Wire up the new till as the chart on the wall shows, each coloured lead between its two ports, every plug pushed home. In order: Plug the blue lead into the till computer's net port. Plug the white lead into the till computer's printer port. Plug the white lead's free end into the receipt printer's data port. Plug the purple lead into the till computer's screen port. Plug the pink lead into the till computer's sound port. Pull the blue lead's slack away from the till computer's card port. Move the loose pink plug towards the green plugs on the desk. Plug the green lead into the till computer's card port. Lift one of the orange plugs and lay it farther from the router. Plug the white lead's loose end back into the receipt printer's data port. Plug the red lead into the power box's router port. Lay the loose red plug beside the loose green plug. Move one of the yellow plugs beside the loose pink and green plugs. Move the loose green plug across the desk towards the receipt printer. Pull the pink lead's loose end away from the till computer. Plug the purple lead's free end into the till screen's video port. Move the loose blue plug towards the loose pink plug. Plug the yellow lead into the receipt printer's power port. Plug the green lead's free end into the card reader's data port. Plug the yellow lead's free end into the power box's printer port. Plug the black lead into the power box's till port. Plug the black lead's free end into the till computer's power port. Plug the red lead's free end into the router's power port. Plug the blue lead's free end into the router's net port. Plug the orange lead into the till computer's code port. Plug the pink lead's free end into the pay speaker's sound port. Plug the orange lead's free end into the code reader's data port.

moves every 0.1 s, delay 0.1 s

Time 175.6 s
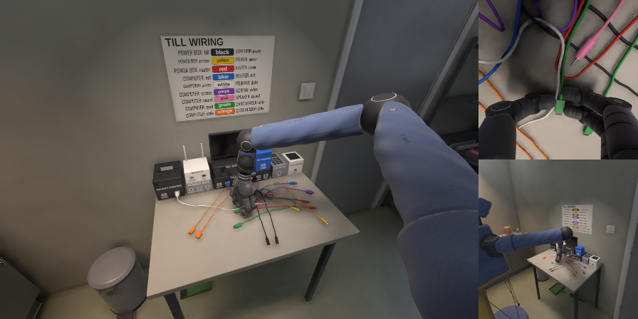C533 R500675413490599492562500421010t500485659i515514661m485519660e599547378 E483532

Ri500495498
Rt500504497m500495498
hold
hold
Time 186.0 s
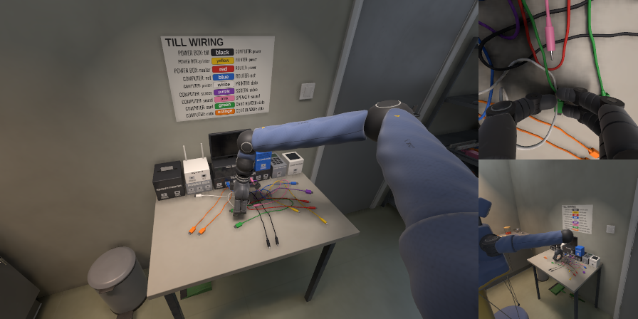C533 R496674412487599499508500400004t500486660i515507659m485517661e603552377 E483532

Rt500484499i500520501m500511499
Rt500483500i500520501m500513500
Rt500490500i500511501m500508501
Rt500497500
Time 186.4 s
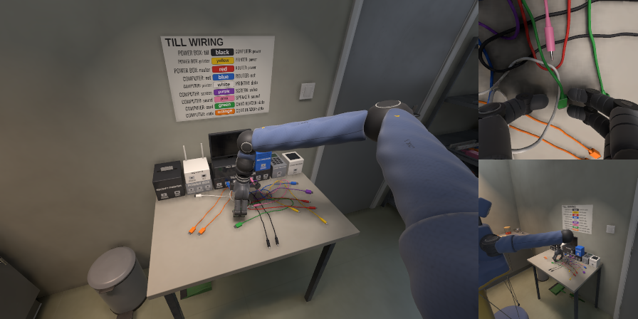C533 R497674412487599499508500400036t500470659i515528660m485528660e603552377 E483532

hold
hold
hold
hold
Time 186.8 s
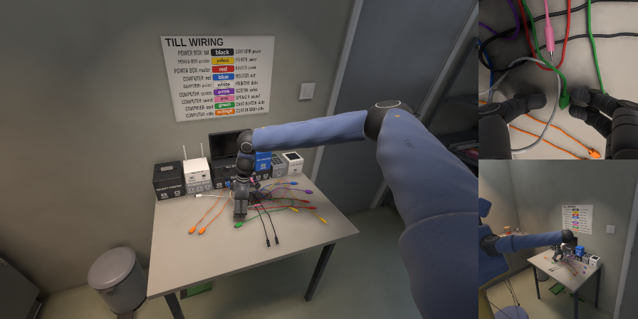C533 R497674412487599499508500400037t500470659i515529660m485529660e603552377 E483532

hold
R499498499
R499495499
R499491499500500499500
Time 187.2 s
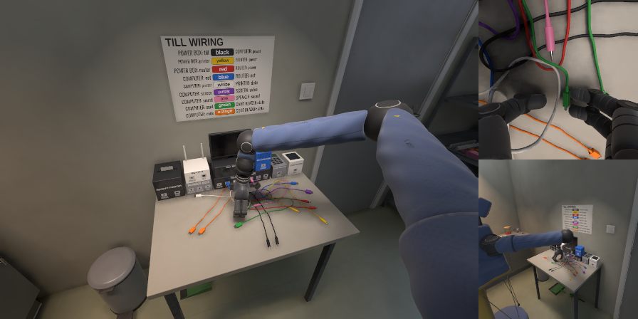C533 R496673412487599499508500400037t500470659i515529660m485529660e603552377 E483532

R500484499
R499477498500500500500t500503500i500499500m500499500
R500470498500500502500t500505499i500498499m500498499
R501467497500500503500t500506500i500495500m500495500
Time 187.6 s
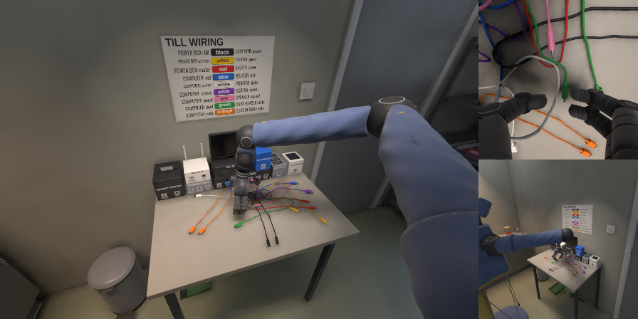C533 R496665412486599499508500400034t500472659i515528660m485528660e605548376 E483532

R502468497500501504500i500495500m500495500e516489492
R501472496499500504500i500495500m500495500e517491492
R501482497499500504500t500502500i500496500m500496500e512497494
R500490497t500500499i500498500m500498500
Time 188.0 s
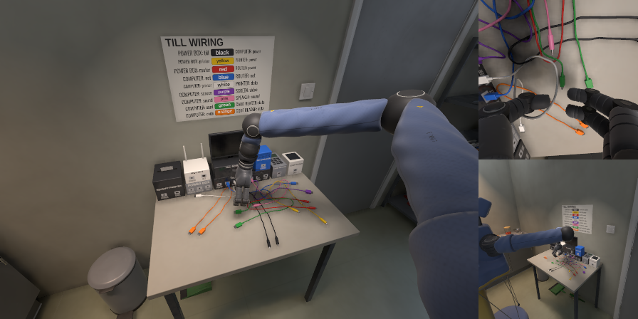C533 R497654411481598498508500400024t500476659i515522660m485522660e611544373 E483532

Ri500499500
Rt500502499i500498499m500498499
R500498499t500507497i500494498m500494498
Rt500501500i500499500m500499500
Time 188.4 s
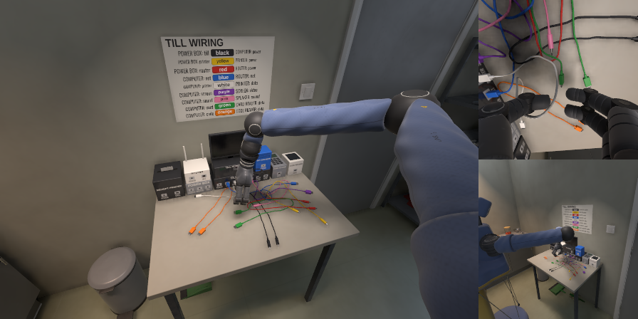C533 R497654411480598498508500400019t500478657i515520659m485520659e612544373 E483532

Rt500499501i500501501m500501501
hold
hold
hold
R498499501t500497500i500504500m500504500
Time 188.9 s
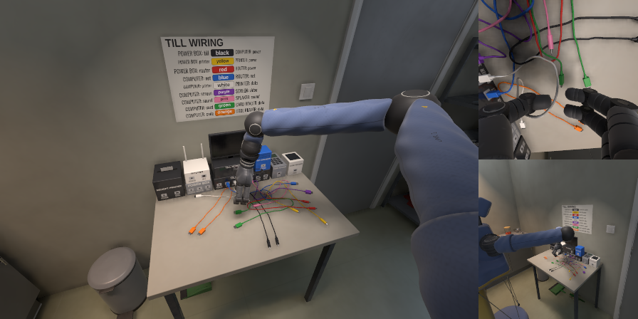C533 R497653411480598498508500400021t500477658i515520660m485520660e612544373 E483532

R496499503t500496500
R494499505t500489501i500511500m500511500
R492499508t500497500i500503500m500503500
R493496510t500491500i500509500m500509500
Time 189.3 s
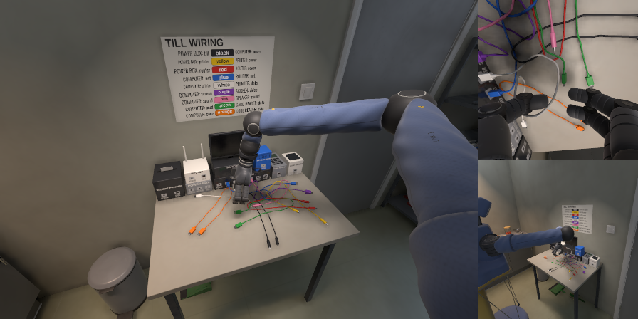C533 R495654413480598498508499400036t500470659i515528660m485528660e609544374 E483532

R494492510t500494501i500507501m500507501
R497485508501503500500
R498479506501505499500
R499475503501507498500
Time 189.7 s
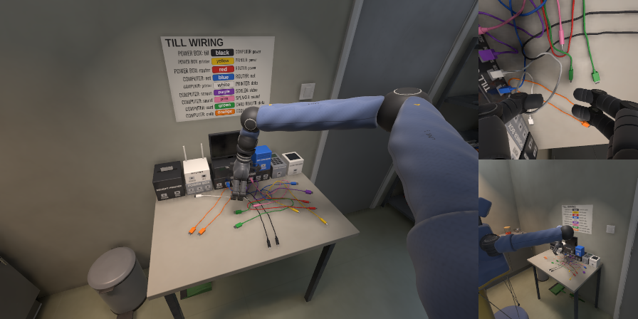C533 R494648417480598499504500400048t500464660i515535661m485535661e607542374 E483532

R499476500500509498500e497487499
R499481498500507499500
R499488499500504499500
R499494499
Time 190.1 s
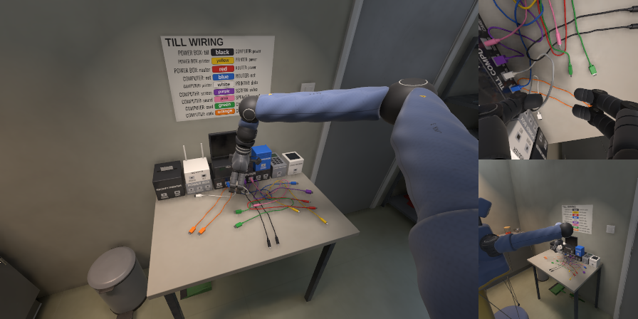C533 R494640418482598501494500400049t500463660i515535661m485535661e607537374 E483532

hold
hold
hold
hold
R500500494
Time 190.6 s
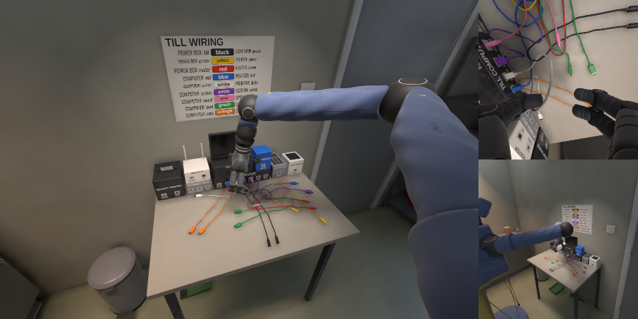C533 R494640418482598501494500400049t500463660i515535661m485535661e606536374 E483532

R499504489500500499500
R499508481500500497500
R498511474500500497500
R498513470500500497500
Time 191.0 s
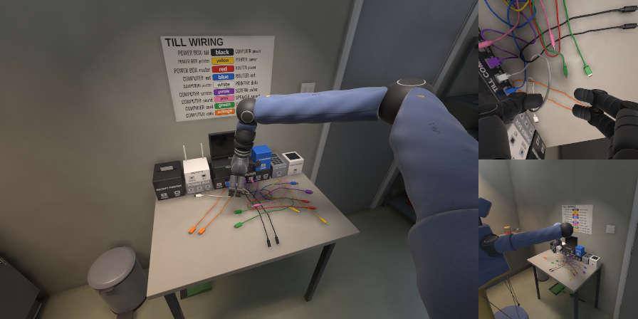C533 R494644411485599501494500400049t500463660i515535661m485535661e606538374 E483532

R499515469500500497500t500498501i500502502m500501502
R499516471500500497500
R499517475500500497500t500497502i500503504m500503504e496507503
R500520478e499508502
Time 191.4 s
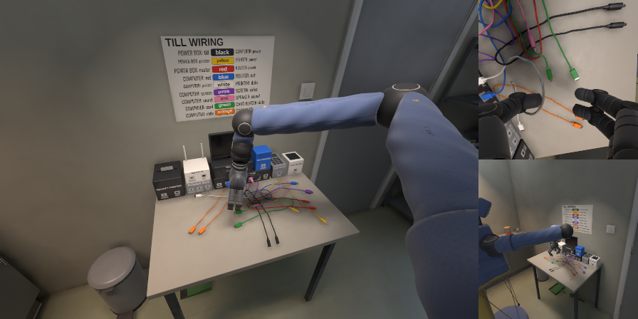C533 R493651399489599501494501400053t500461661i515537663m485537663e604541376 E483532

R501522481t500499500i500503505m500503505
R502521484t500498505i500504506m500504506
R502519486t500498505i500502504m500502504
R503514488t500492513i500507509m500507509
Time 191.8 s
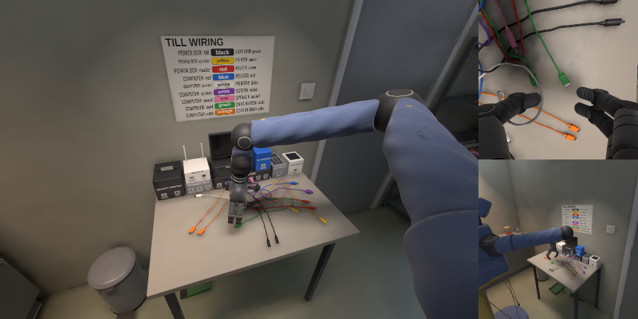C533 R494660393490599501494500400061t500458666i515542670m485542670e605545376 E483532

R504510489t500497506i500502504m500502504
R504505491t500491507i500509506m500509506
R503503492t500501501i500500502m500500502
R502501494t500492502i500508503m500508503
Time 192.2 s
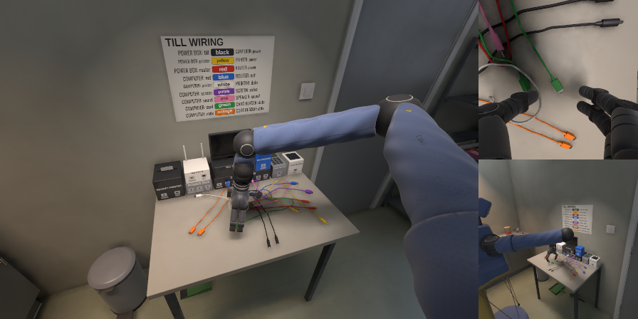C533 R496664389490599501494500400077t500450675i515549677m485549677e606548376 E483532

R501500496t500486501i500513501m500514501
Rt500485501i500514501m500514501
hold
hold
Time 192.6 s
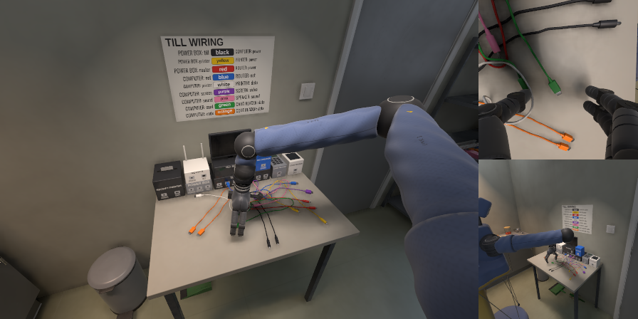C533 R496664388490599501494500400103t500437676i515562678m485562678e607548375 E483532

hold
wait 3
R496498498502503501500m500501500
R491496497504508502500t500498500i500502500m500502500
R485494495507514503500
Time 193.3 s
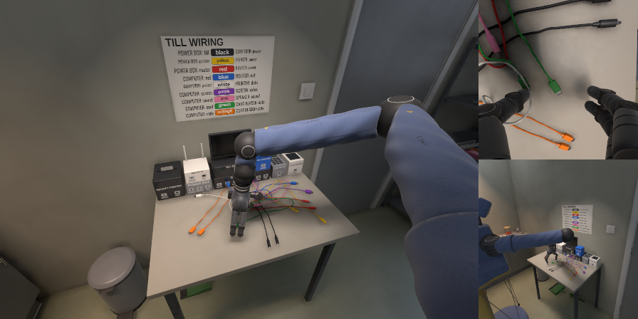C533 R495664388489599503490502400104t500436676i515563678m485563678e607548375 E483532

R479492494510518504500t500498500i500502500m500502500e490497504
R476490493512521504500
R476488495513522504500
R481485501513523504500e468488510
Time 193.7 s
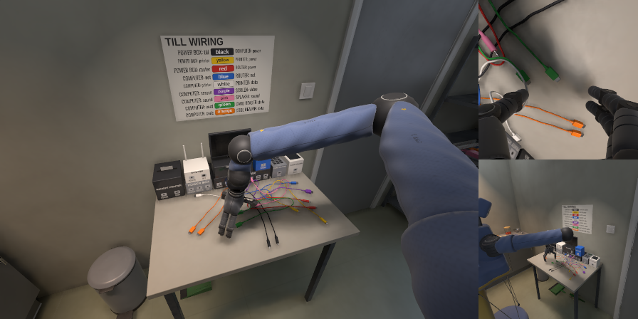C533 R487660387487597521463515408108t500434676i515565678m485565678e598546379 E483532

R487482506512525504500e464471508
R492477511512525504500e463465505
R496476514512525503500e461463503
R500473515509523503500e464454498
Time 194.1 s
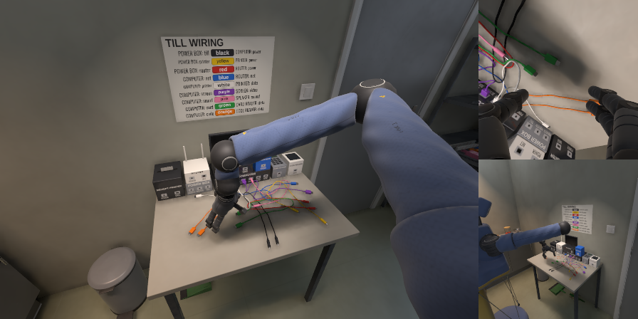C533 R482653391492591541433526430109t500434676i515565678m485565678e582532381 E483532

R502472515506519503500t500502500i500498500m500498500e471448493
R506472514501514503500t500506500e498461490
R510471513496510504500t500504500e524480489
R512472512493507505500t500504500i500497500m500497500e540493489
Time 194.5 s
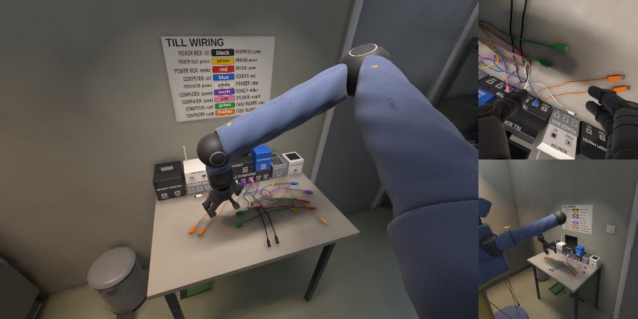C533 R485642398499588547416525451104t500437676i515563678m485563678e580516378 E483532

R511474511493505506500t500510500i500492500m500492500e539495488
R507481507495503504500t500499500i500498500m500498500e528498491
R503488503497502502500t500508500i500492500m500492500
R500493501t500495500i500502500m500502500
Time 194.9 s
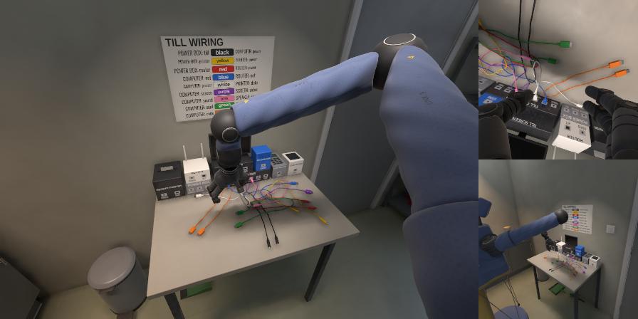C533 R488633402495592540412515455094t500442677i515559678m485559678e591514374 E483532

hold
hold
hold
hold
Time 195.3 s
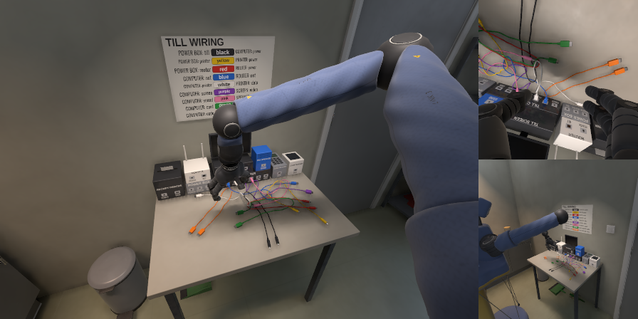C533 R488632402495592539412514456099t500439677i515560678m485560678e592514374 E483532

hold
R500501499498495501500t500504500i500497500m500497500
R502503499497488501500t500505500i500498500m500498500e526509495
R507506501494478501500t500512500i500492500m500492500e538511490
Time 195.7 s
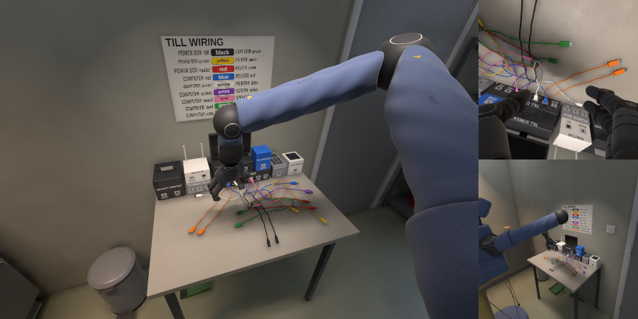C533 R489633402493592537414513451096t500440677i515559678m485559678e596515373 E483532

R508509501492470501500t500506500i500494500e546514487
R509511502491465501500t500507500i500488498m500488498e542519488
R508512503491463500500t500509492i500488493m500488493e531519492
R507513504492464499500t500511489i500488489m500488489e516516497
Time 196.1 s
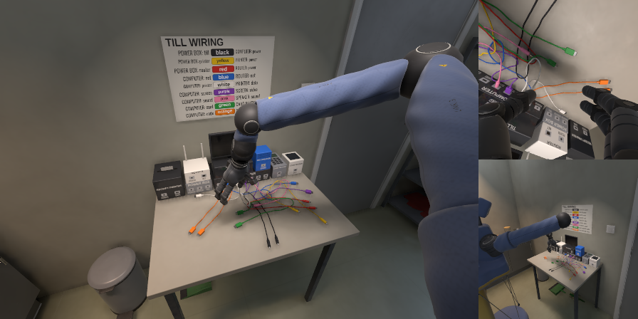C533 R492638403480596521443506418077t500449676i515549677m485549677e610521368 E483532

R507514505494469498500t500511485i500487484m500487484e507510500
R507514505496475498500t500512488i500489488m500489488e501508502
R506514505498479499500i500489493m500489493e498507503
R506513506500481499500i500492498m500492498
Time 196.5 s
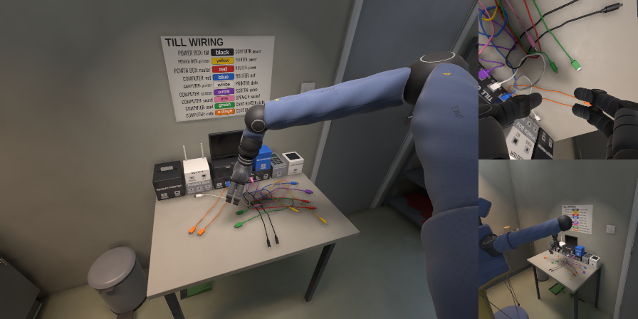C533 R495644405477597504483500401045t500465660i515532661m485532661e611523369 E483532

R506513506500482499500t500502500
R506513505500484499500t500503500
R505511505500486499500t500496503i500498500m500498500
R504508503500489499500t500503499i500495499m500495499
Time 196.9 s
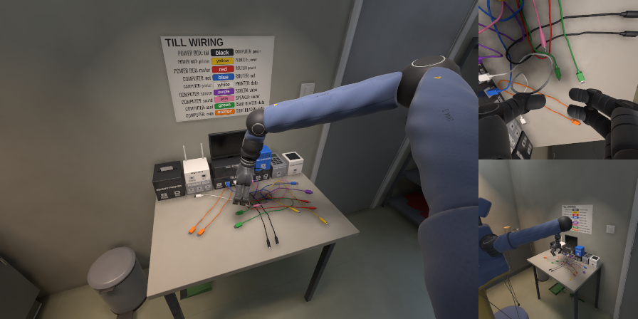C533 R497650407479598498508499400034t500470659i515526660m485526660e609525370 E483532

R502505502500492500500t500504499i500500501m500500501
R500502500501496500500t500507497i500498499m500498499
Rt500502500i500502500m500502500
Ri500502500m500502500
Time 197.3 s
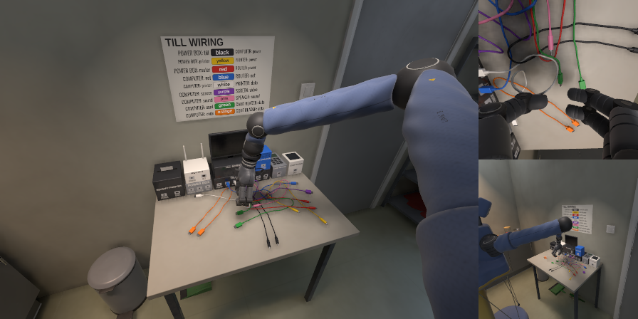C533 R498653408479598496518500402028t500473657i515524660m485523659e608526371 E483532

hold
hold
R491500497501497495500
R482503495502495491500e458489514
